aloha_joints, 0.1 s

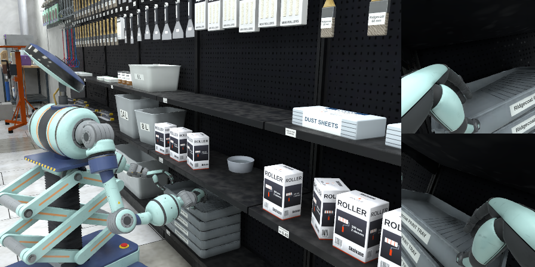R joints -6 22 10 100 66 -35 -32, 538 -319 274, 48 32 -81, 84 9 54, 37, tips 14 21 124, 21 73 125, 4 73 125, -12 74 122. L joints 54 24 -86 63 21 13 64, 641 -8 267, 19 -64 -74, -73 42 -55, 38, tips 15 -21 124, 21 -73 125, 4 -73 125, -12 -74 122. Torso joints 15. Camera -800 -1493 1008, 74 64 -21, 65 -76 0
[0.948, 0.426, -1.508, 1.103, 0.371, 0.220, 1.110, 0.39, 0.015, -0.021, 0.124, 0.021, -0.073, 0.125, 0.004, -0.073, 0.125, -0.012, -0.074, 0.122, -0.098, 0.386, 0.171, 1.741, 1.150, -0.611, -0.555, 0.39, 0.014, 0.021, 0.124, 0.021, 0.073, 0.125, 0.004, 0.073, 0.125, -0.012, 0.074, 0.122, 0.015]

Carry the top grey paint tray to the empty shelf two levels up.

[0.928, 0.397, -1.508, 1.037, 0.367, 0.261, 1.100, 0.39, 0.015, -0.020, 0.124, 0.021, -0.073, 0.125, 0.004, -0.073, 0.125, -0.012, -0.074, 0.122, -0.096, 0.384, 0.158, 1.702, 1.187, -0.586, -0.606, 0.39, 0.015, 0.020, 0.124, 0.021, 0.073, 0.126, 0.004, 0.074, 0.126, -0.012, 0.074, 0.122, 0.015]
